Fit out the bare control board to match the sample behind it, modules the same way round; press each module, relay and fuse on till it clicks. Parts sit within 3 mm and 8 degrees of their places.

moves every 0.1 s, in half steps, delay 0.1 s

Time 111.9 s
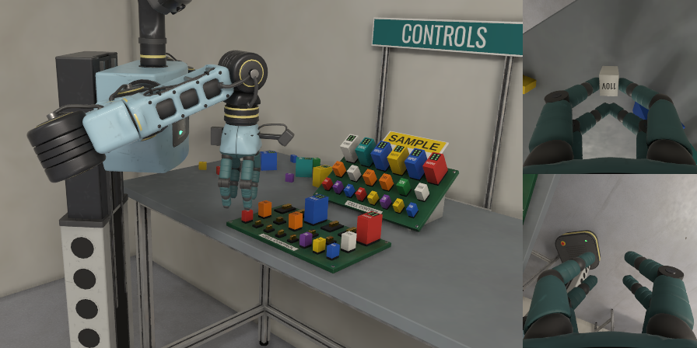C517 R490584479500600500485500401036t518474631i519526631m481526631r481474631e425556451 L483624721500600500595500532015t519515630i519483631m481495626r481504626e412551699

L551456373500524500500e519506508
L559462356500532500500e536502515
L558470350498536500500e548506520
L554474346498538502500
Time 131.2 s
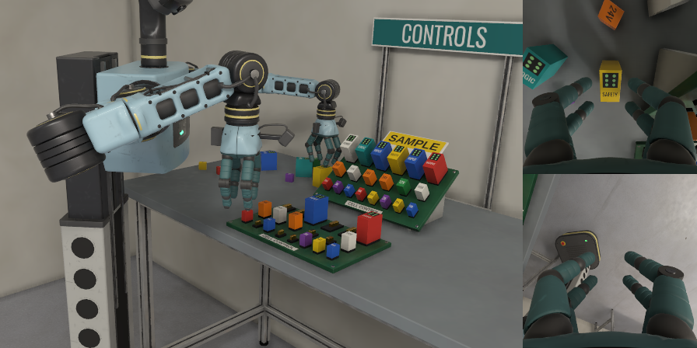C517 R490584479500600500485500401036t518474631i519526631m481526631r481474631e424556451 L549618674499600499564500423045t519530631i519470631m481469631r481530631e475559696

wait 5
L498500498
hold
hold
hold
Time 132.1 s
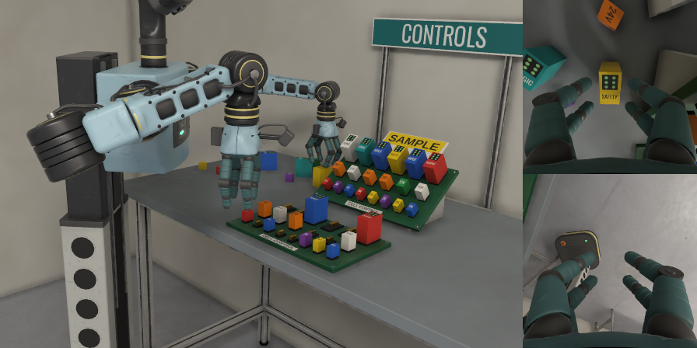C517 R490584479500600500485500401036t518474631i519526631m481526631r481474631e424556451 L549619674500600500564500423045t519530631i519470631m481469631r481530631e476559696

L496514499
L496530501
L496536501
L498530502t500494500i500506500m500505500r500494500
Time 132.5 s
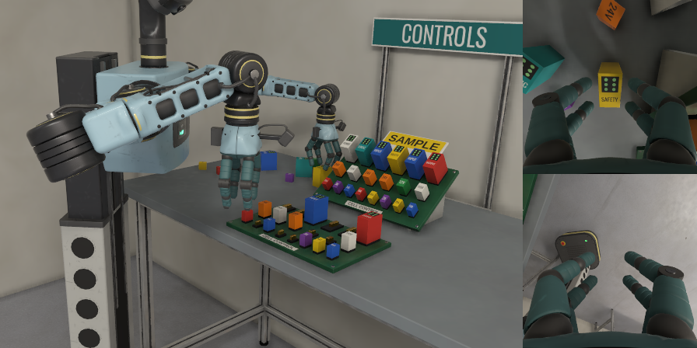C517 R490584479500600500485500401036t518474631i519526631m481526631r481474631e424556451 L548623674500600500564500423045t519530631i519470631m481469631r481530631e476560696

L498518500t500488500i500512500m500512500r500488500
Lt500488500i500512500
L498502500500502498500t500499500i500504500m500505500r500496500
Lt500488495i500521492m500519493r500481493
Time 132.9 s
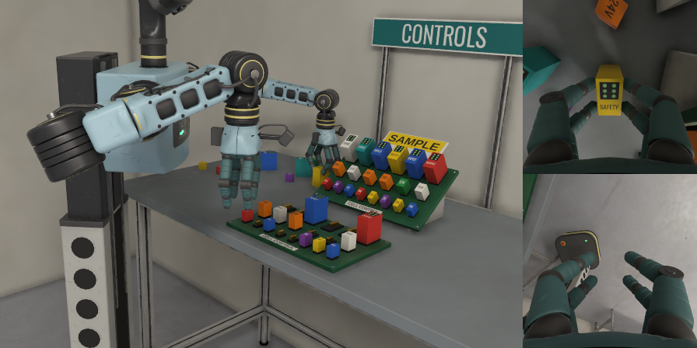C517 R490584479500600500485500401036t518474631i519526631m481526631r481474631e424556451 L548625674500600500564500423029t519522631i519477632m481477631r481522631e476561696

Lt500475487i500539478m500538479r500462479
L498500500500500500500t500466480i500548465m500547466r500452465
Lt500467481
L498496500t500468482i500547465r500454466
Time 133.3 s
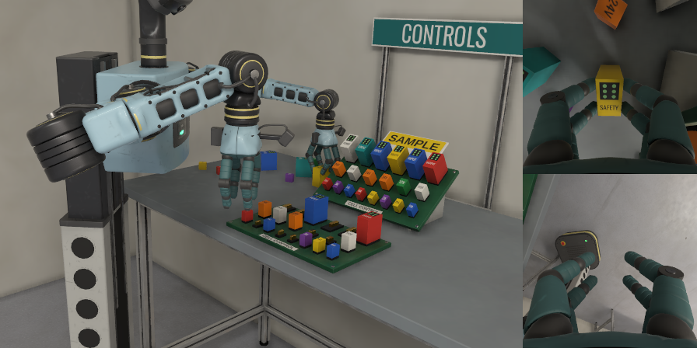C517 R490584479500600500485500401036t518474631i519526631m481526631r481474631e424556451 L548625674500600500563500423025t519520629i519479631m481479630r481520630e475561696

L496482498
L491464491
L479444475
L465434457498498498500
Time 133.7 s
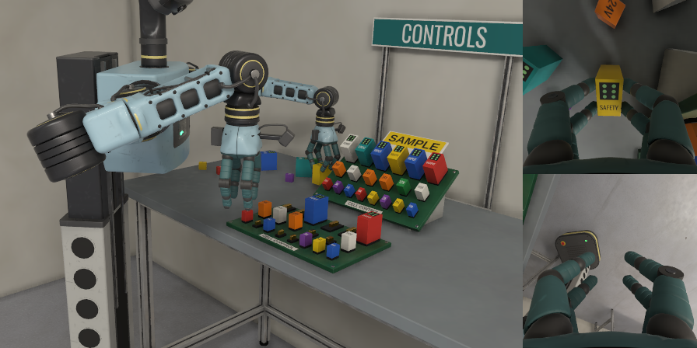C517 R490584479500600500485500401036t518474631i519526631m481526631r481474631e424556451 L547620672500600500563500423025t519520629i519479631m481479630r481520630e474560697

L454430434
L451432413499496496500
L456440400
L468448391498496498500
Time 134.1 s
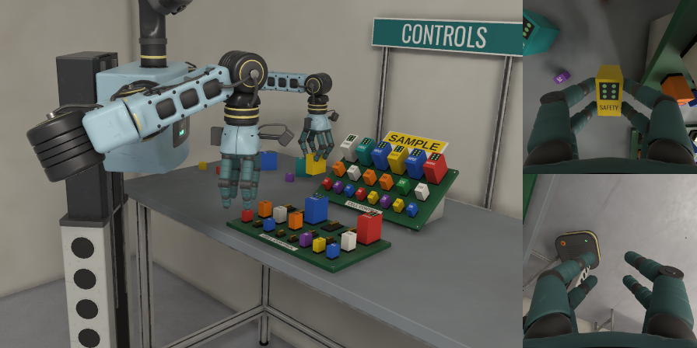C517 R490584479500600500485500401036t518474631i519526631m481526631r481474631e424556451 L540609659503600500565498424025t519520629i519479631m481479630r481520630e472557698

Re502502500 L479456382e545486476
L489460378e561486463
L499464369498498502500e575482449
L506468362498496502500
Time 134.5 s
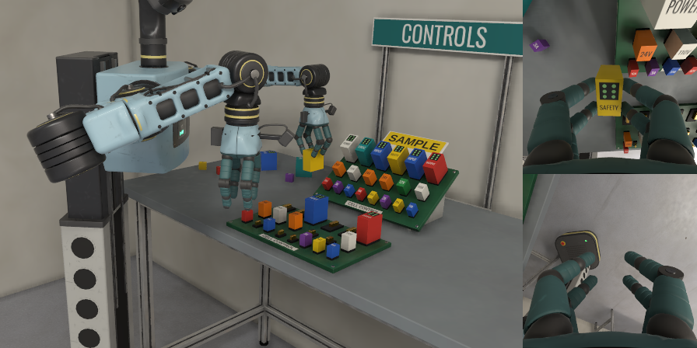C517 R490584479500600500485500401036t518474631i519526631m481526631r481474631e424556451 L537602639503600499566497425025t519520629i519479631m481479630r481520630e481555692

L513470352498496502500
L516474347498496502500
L520478343498496502500
L522484342500496502500
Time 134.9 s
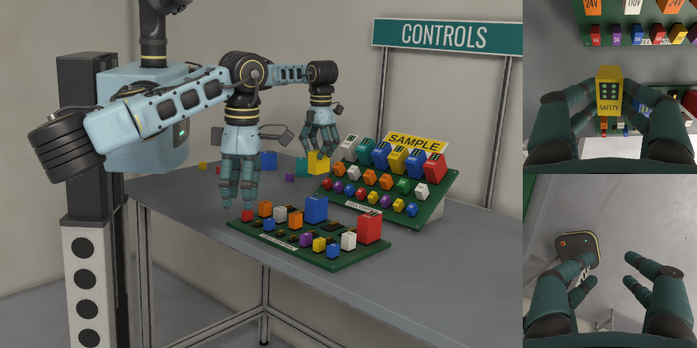C517 R490584479500600500485500401036t518474631i519526631m481526631r481474631e424556451 L540597613502600499568498426025t519520629i519479631m481479630r481520630e497553676

L524494342
L524510346500498500500t500469483i500547464
L520536361500498500500
L513562385
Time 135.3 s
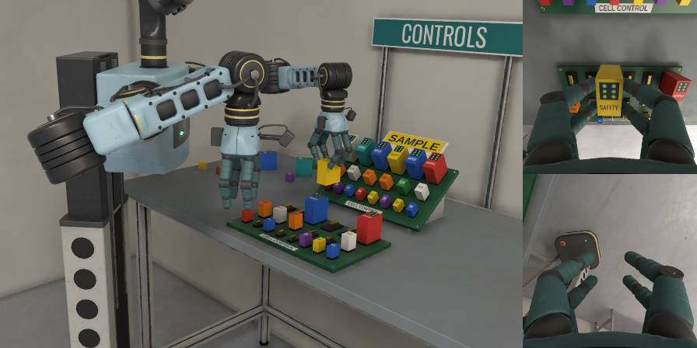C517 R490584479500600500485500401036t518474631i519526631m481526631r481474631e424556451 L544599586500600500569500427025t519520629i519479631m481479630r481520630e508552653

L506580420498498500500
L502584452
L499572478
L499554494498500498500
